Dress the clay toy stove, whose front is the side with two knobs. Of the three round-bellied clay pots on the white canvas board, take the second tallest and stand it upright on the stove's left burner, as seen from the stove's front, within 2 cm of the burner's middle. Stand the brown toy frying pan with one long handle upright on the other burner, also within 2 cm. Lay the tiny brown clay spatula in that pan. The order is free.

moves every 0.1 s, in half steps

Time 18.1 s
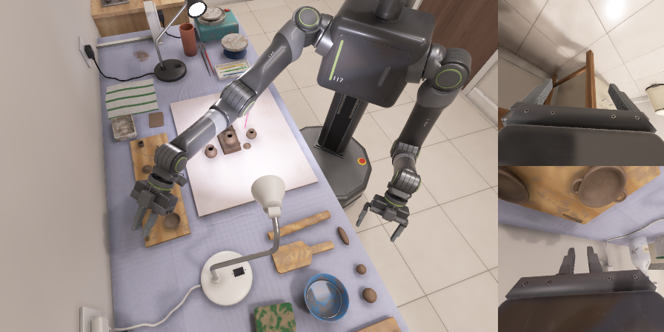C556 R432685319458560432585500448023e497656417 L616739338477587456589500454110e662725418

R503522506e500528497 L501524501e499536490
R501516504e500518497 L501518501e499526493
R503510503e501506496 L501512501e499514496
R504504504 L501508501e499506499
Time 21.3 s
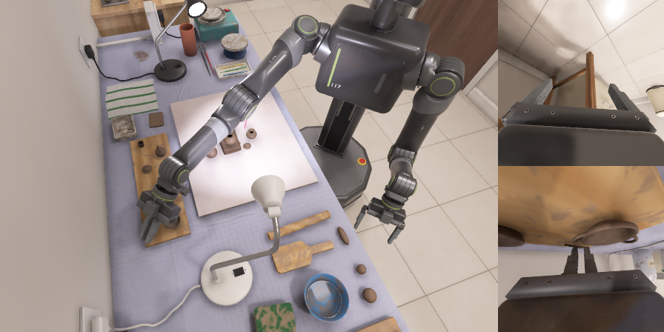C556 R431698319458561433584499446011e499656414 L616744338477587456589500454110e662731418

R506486506
R506474506
R503470506
R504474507
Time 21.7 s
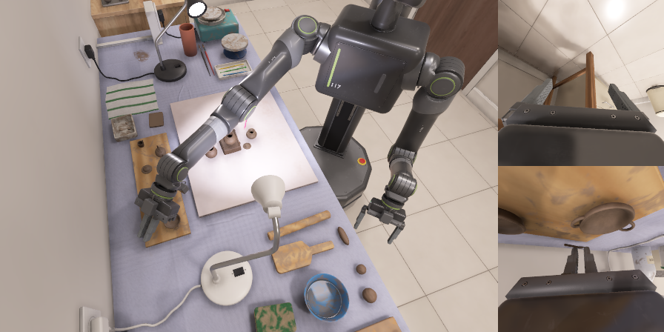C556 R431693319458562433584499446011e498658415 L616744338477587456589500454110e662731418

R506478506
R504488504
hold
hold
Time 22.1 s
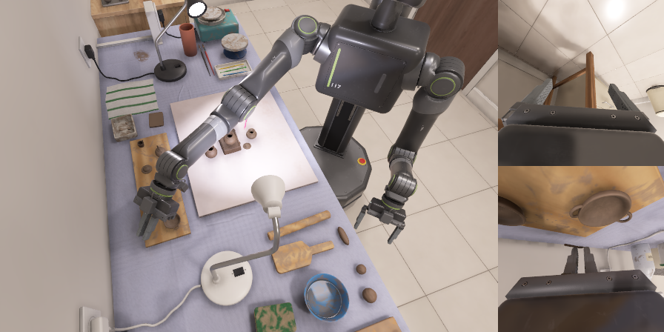C556 R431691319458562433584499446011e498658415 L616744338477587456589500454110e662731418

hold
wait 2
R504490507e501492499 L501492501e499492499
R504476507e501478499 L501478501e499478499
R504460504e501462499 L501464501e499464499
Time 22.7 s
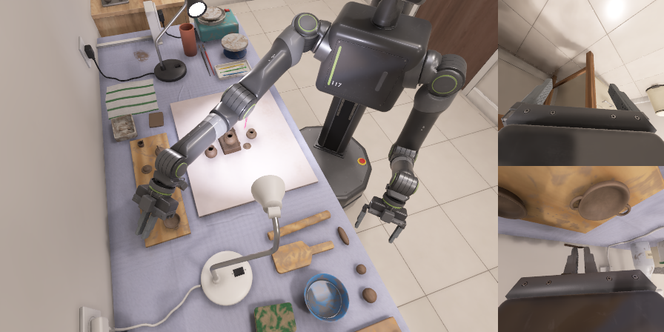C556 R431688319458562433584499446011e498656415 L616740338477587456589500454110e662729418

R504450504e501454499 L501454501e499458493
R504446504e500452497 L500448500e499458490
R504452504e501454499 L500452500e499460493
R504458504e501456499 L501460501e499460496
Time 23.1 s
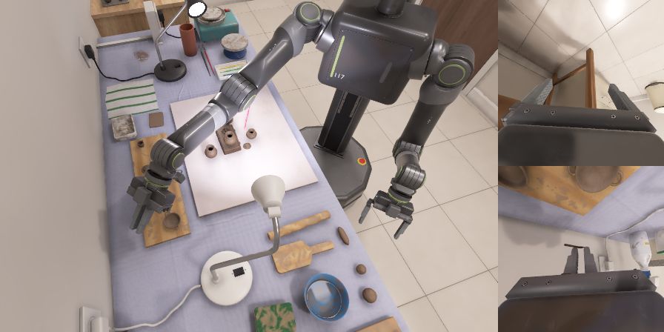C556 R431677319458562433584499446011e498647415 L616730338477587456589500454110e662720417

R504462504e501458499 L501462501e499460499
R504460504e503456497 L501462501e499460499
R506460506e501456499 L501460501e499460499
R506458506e501454499 L501460501e499460499
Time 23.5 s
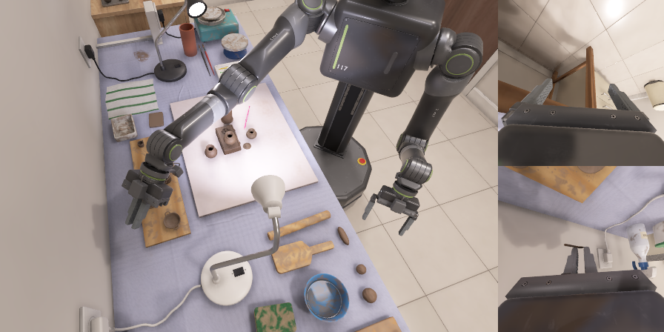C556 R431669319458562433584499446011e498639415 L616721338477587456589500454110e662711417

R503458506e503454497 L501460501e497460497
R503460506e501454496 L501462501e497462497
R504468504e503458497 L500470500e499462501
R504480504e504466496 L500482500e499470504
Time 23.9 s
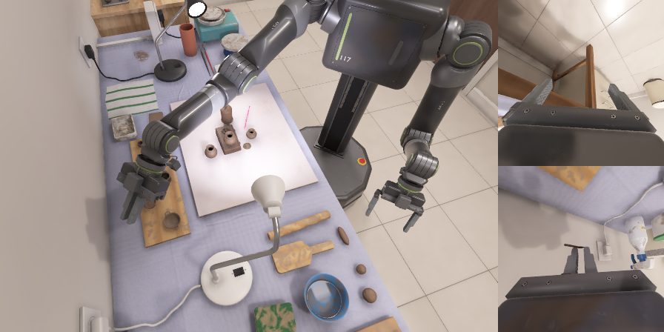C556 R431661319458562433584499446011e498630415 L616714338477587456589500454110e662703417

R506494506 L501494501
hold
hold
hold
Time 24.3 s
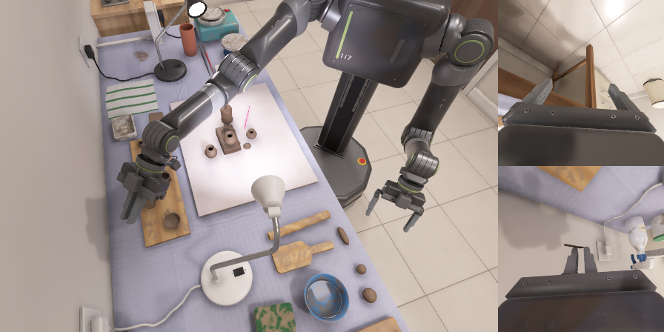C556 R431662319458562433584499447011e498629415 L616714338477587456589500454110e662701418

R504496507
R501506513499506501500
R500518523500514500500
R500528531500524500500
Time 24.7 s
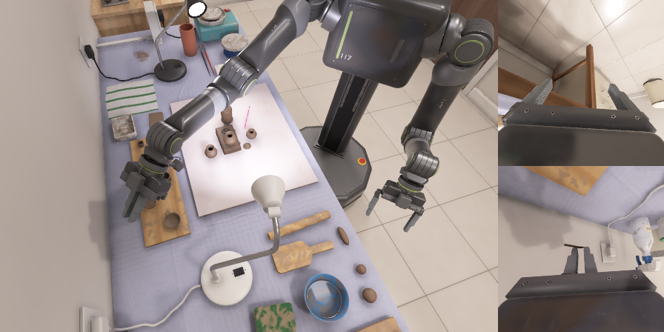C556 R431665322453562437580499440011e498634417 L616714338477587456589500454110e662701418

R497534540499530501500
R495542544500534500500
R493546547501536501500
R495546547501536501500
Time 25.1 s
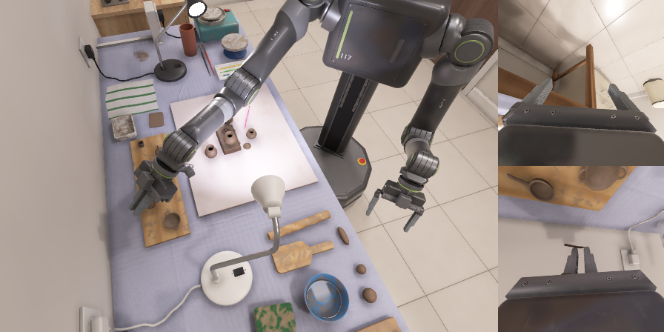C556 R429675331438562451562500421011e500647420 L616714338477587456589500454110e662701418

R495546549500538500500
R494546548499538501500
R495546547499536501500
R497544545500536500500
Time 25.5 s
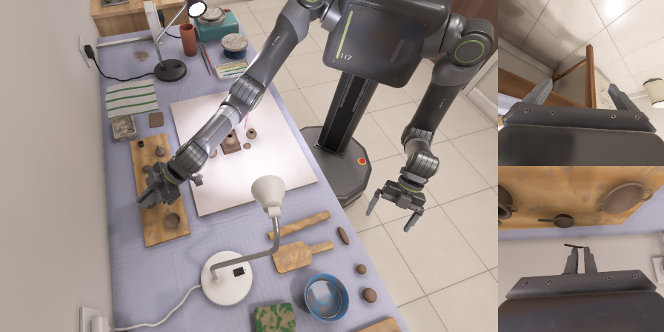C556 R427686341427561470537500407011e504653422 L616714338477587456589500454110e662701418

R498540541500532500500
R500532531500522500500
R500526520500514500500
R501518510
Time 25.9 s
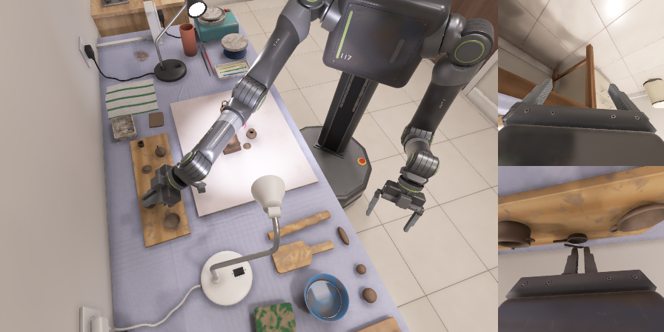C556 R427693346423561482523500403011e506654420 L616714338477587456589500454110e662701418

R503510506
hold
hold
hold
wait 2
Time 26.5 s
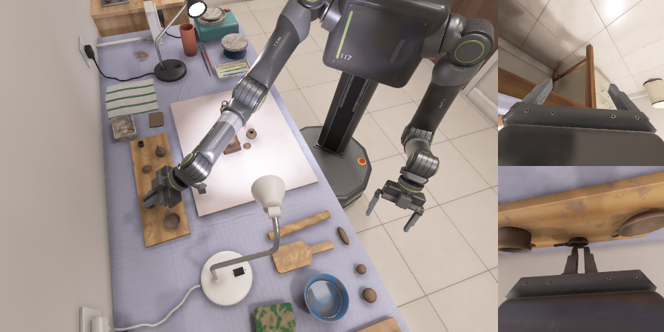C556 R427694347423561482523500403011e506654420 L616714338477587456589500454110e662701418

R504496504
hold
hold
R503496503
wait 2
R501498501
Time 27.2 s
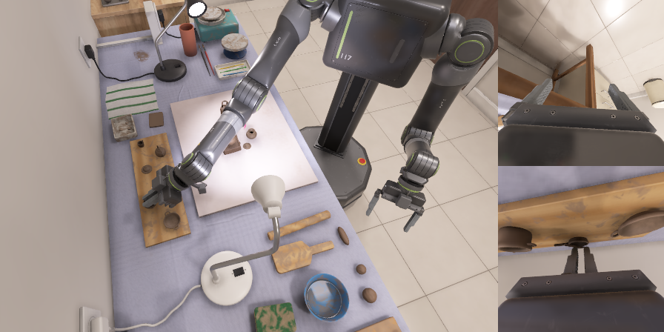C556 R427694347423561482523500403011e506654420 L616714338477587456589500454110e662701418

R500500500
hold
hold
hold
R501498504500500500509
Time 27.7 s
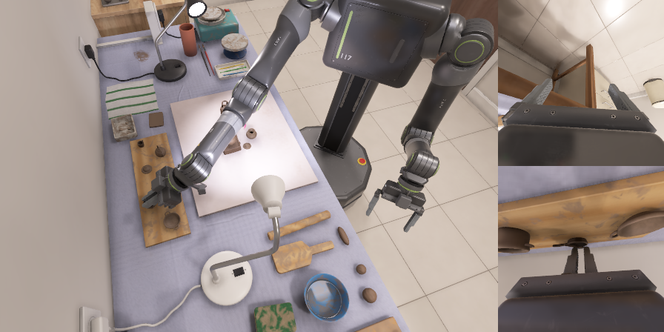C556 R427695346423561482523500403011e506653419 L616714338477587456589500454110e662701418

hold
hold
hold
hold
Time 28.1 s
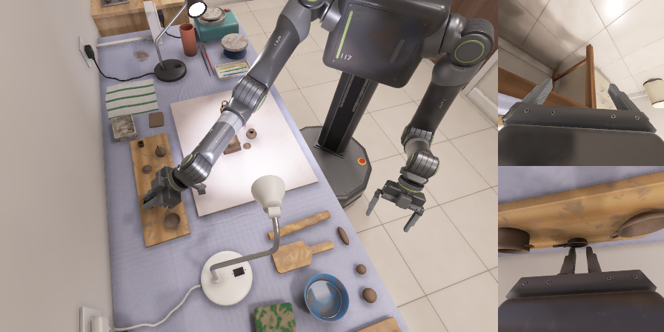C556 R427695346423561482523500403020e506653419 L616714338477587456589500454110e662701418

hold
hold
hold
R501484504501498499500
R501476504503494497507
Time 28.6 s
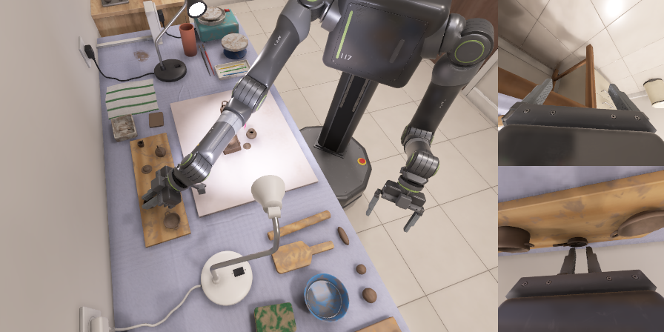C556 R426694346423562482523500403020e506653419 L616714338477587456589500454110e662701418

R504482504504486493500
R504492504507476487514
R503494503509470486500
R504496501509468486508
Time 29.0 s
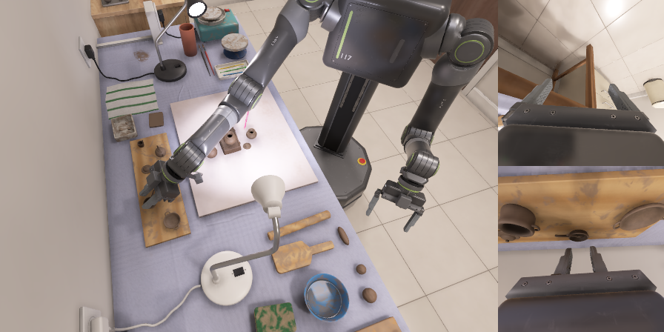C556 R427691346432569473539503408034e502655424 L616714338477587456589500454110e662701418

R504494501510468485500
R506494503510468485507
R506494503510470485500
R504496504510470485506
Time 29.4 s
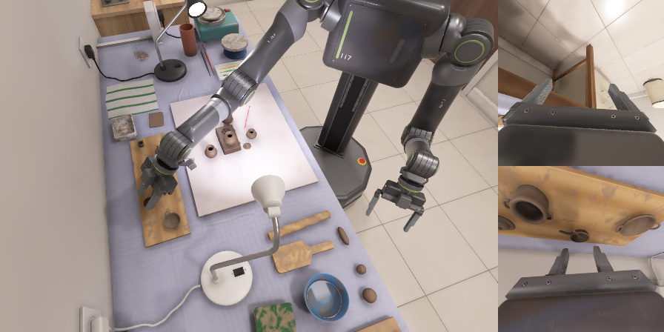C556 R428691346449578465560504420047e497652427 L616714338477587456589500454110e662701418

R507494504509470486500
R506494506509472486503
R506496506509476489500
R504496504506482492500
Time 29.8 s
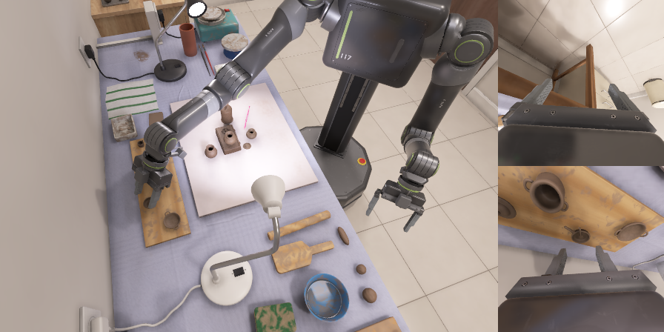C556 R428690347465585461576501435056e493644426 L616714338477587456589500454110e662701418

R506498503503490494500
R504494504501494499500
hold
R503496503500500500500
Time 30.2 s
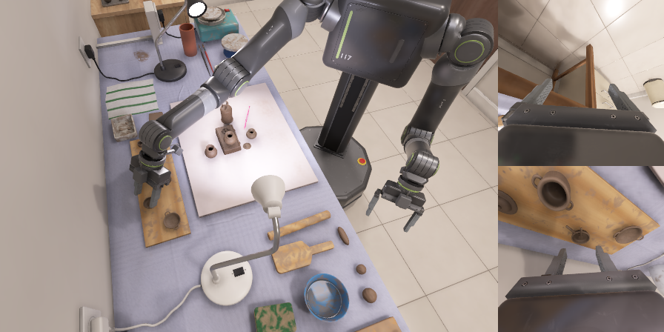C556 R428690347469587460580501440056e492642425 L616714338477587456589500454110e662701418

hold
hold
R504498504
hold
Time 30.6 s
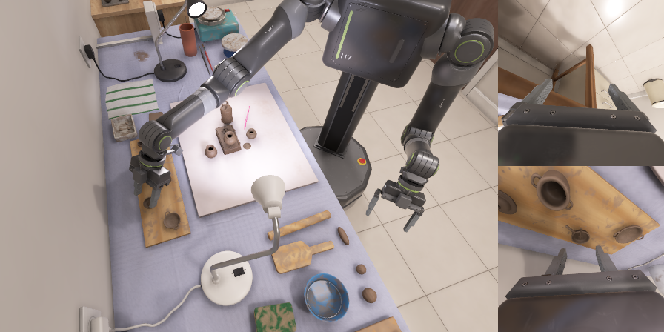C556 R428690347470587460580500439056e492641425 L616714338477587456589500454110e662701418

R504506504
R504522501
R504532501500500500497
R504528501
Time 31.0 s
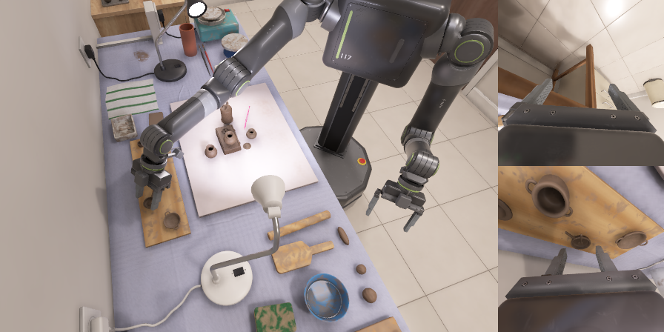C556 R428695347470587460580500439056e493640424 L616714338477587456589500454110e662701418

R506518503
hold
R506498506
R506496506500500500497
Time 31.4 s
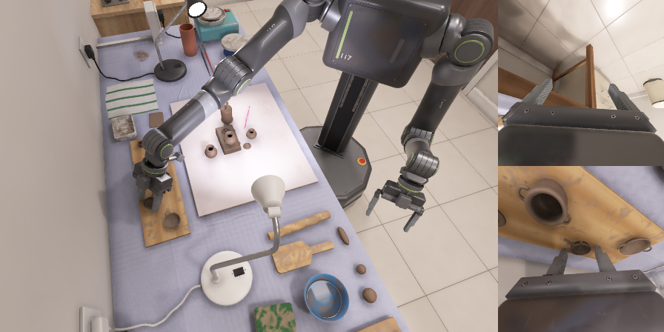C556 R428698346470587460580500439053e494637422 L616714338477587456589500454110e662701418

hold
R506496506500500500497
hold
R506496506500500500497
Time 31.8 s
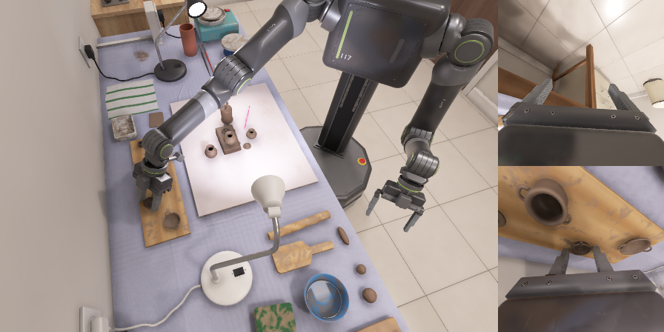C556 R428698346470587461580500439047e494636421 L616714338477587456589500454110e662701418

hold
R506494506499500501497
hold
R506498506500500500497
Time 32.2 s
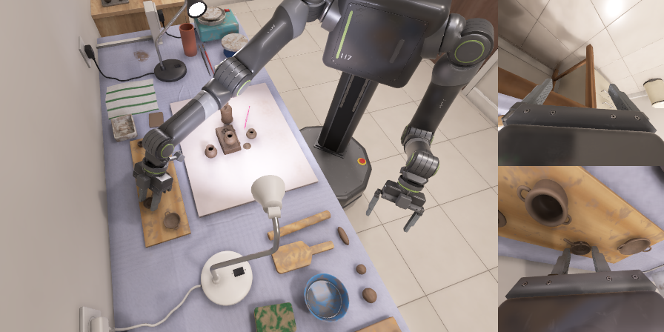C556 R428698346469586460580500440041e494639423 L616714338477587456589500454110e662701418

hold
R507496504500500500497 L503500500
R506496506
hold
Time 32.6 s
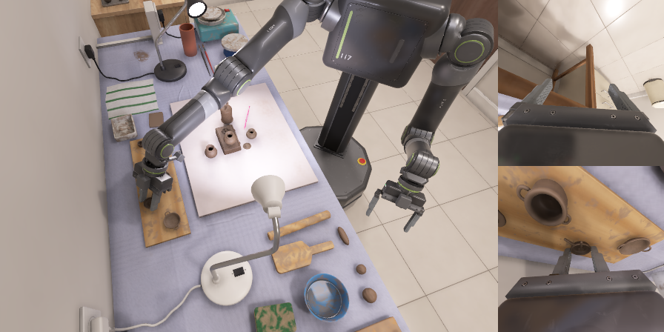C556 R428698346470587460580500440038e494638422 L616714338477587456589500454110e662701418

R504488504500500500496
R504474504500500500509
R506466506
R507470507
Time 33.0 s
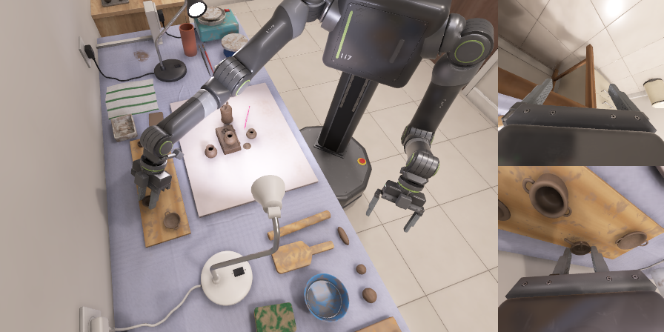C556 R428694346470587461580500439038e493640424 L616714338477587456589500454110e662701418

R506474506
R504484504
R503490503
hold
